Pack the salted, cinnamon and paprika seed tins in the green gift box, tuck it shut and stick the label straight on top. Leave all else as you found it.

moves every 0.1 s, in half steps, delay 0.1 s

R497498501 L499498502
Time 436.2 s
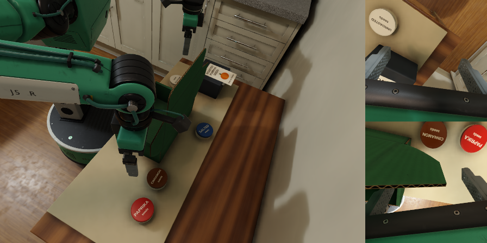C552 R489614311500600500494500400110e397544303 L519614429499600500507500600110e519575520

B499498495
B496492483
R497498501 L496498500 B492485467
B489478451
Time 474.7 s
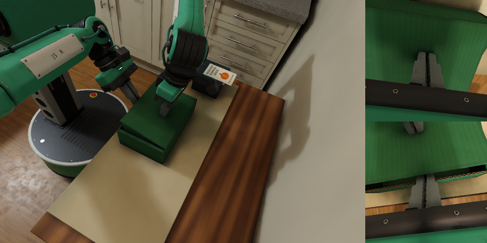C552 R482618357554580474457500410003e416565286 L502621346484599495456488411004e509554442

R491452505 L493518506502500495500
R494468504 L494510504502500496500
R498486504
L497504503
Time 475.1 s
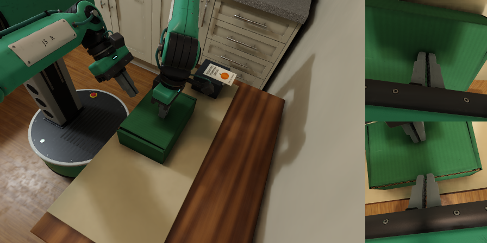C552 R481612357555580474457500410003e415562286 L502623347487599496456490411004e509553441

R499498502
hold
L497506501
L497508501
L497510501
hold
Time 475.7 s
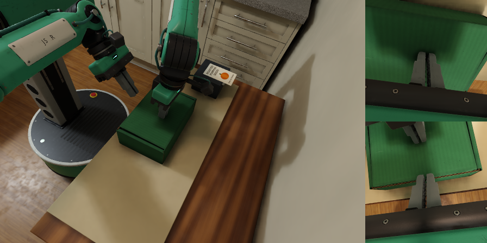C552 R481612357555580474457500410003e415562286 L502623347487599496456490411004e509554441

L497508501
hold
L497510501
hold
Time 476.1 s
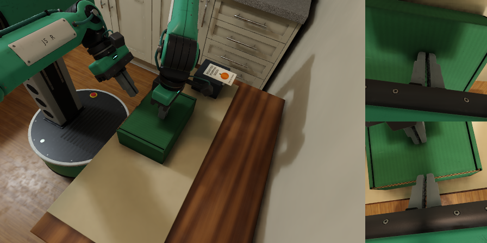C552 R481612357555580474457500410003e415562286 L502624347487599496456491411004e509554441

hold
R513494499510500522500 L516484518495500502505
R530488496522500545500 L538462534491500505510
R540482498528500556500 L567458556487500505500
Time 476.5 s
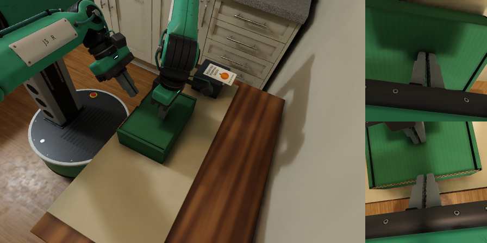C552 R483612356545586478457500410003e415561286 L504622349486599494456488411014e511553446

R538482499529498559500e533498519 L583468569484500506508
R533482499527498553500 L593476576481498509500
R527482499521500542500 L594478574480498511508
R513488499512500523500 L591480571478500510500
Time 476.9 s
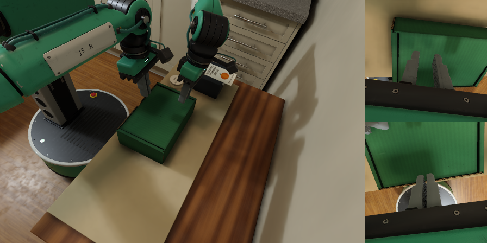C552 R491609355507600497457500410003e423561291 L522615363481596481458475413030e519556467

L593482571474500510508
L594482570470498513500
R498500504500500500500 L594484570468498514508
R499500502 L593488567466498513500
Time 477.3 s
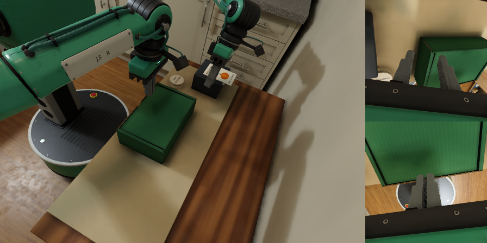C552 R492608355500600500457500410003e424562291 L545611379472587459463451421046e522565487

L592490564463498514509
L591492566460498517500
L587498571455498518505
L575512574449498521500e494574539
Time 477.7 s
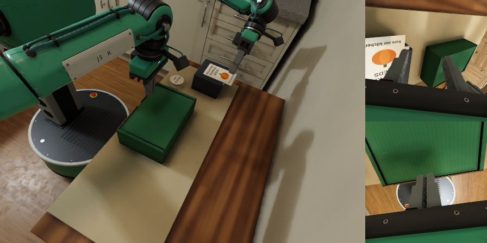C552 R492608355500600500457500410003e424562291 L563610392464571439470429436060e523578499

L558526578444498523500
L530538566449496521500
L505544553457496518500
L495526526474498510500
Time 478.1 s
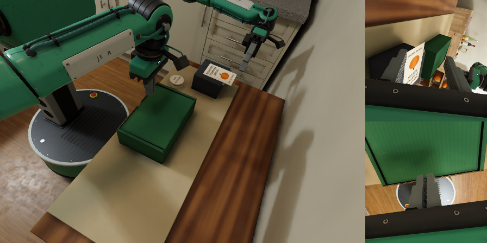C552 R492608356500600500457500410003e424562291 L573616407457536417484407467060e520596508

L495508507
hold
hold
hold
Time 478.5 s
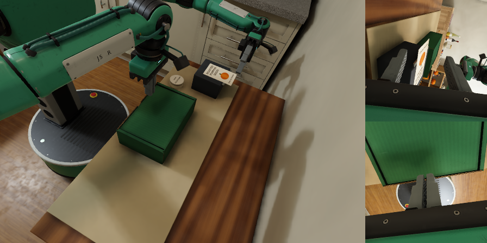C552 R492608355500600500457500410003e424562291 L573619409457529414487404474060e519598509

hold
L496496498
L495496496
hold
hold
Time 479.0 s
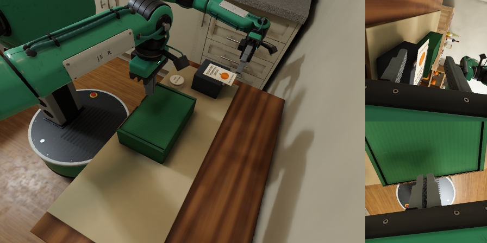C552 R492608356500600500457500410003e424562291 L573619409457529414487404474060e519598509

L496498498
hold
L496500498497502501481
L497510497486500507500
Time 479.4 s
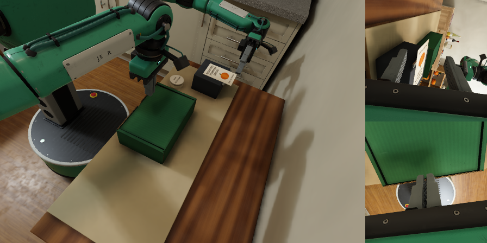C552 R492608356500600500457500410003e424562291 L573619409456528415487404475050e519598508

L494520489477498512476
L488524477477498512500
L482518466483500508494
L478510460492500503500
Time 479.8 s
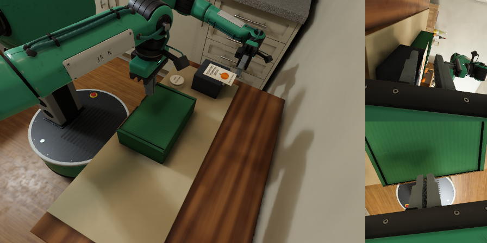C552 R492608356500600500457500410003e424562291 L571624404455512411495401489020e518607505

L479502463497500501480
L487494479
L492492492
hold
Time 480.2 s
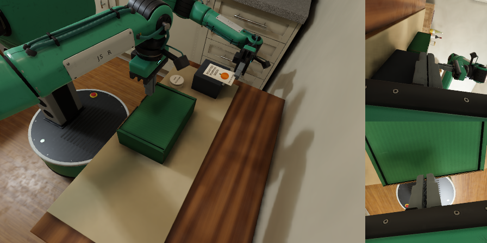C552 R492608356500600500458500409003e424562291 L569624400456511411496401490000e518608504

hold
hold
hold
hold
hold
